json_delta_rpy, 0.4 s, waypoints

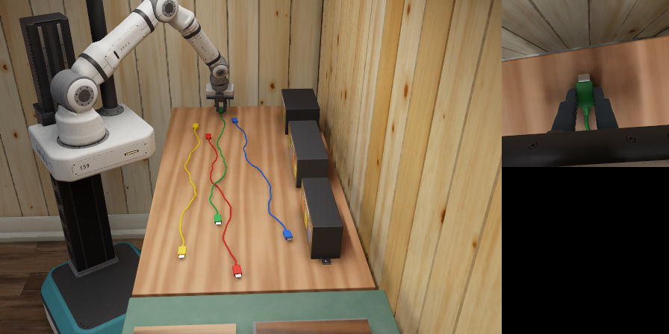R -114 631 19, -28 19 -94, 59 81 -1, 20. Base. Camera 1619 -412 935, -71 49 -51, 57 82 0

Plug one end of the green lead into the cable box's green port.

{"arm": {"position": {"x": 16.3, "y": 6.0, "z": 61.1}, "rotation": {"roll": 0.1, "pitch": 0.0, "yaw": -13.4}, "grip": 0.00}, "base": {"forward": 0.1, "left": 0.0, "turn_left": 0.0}}
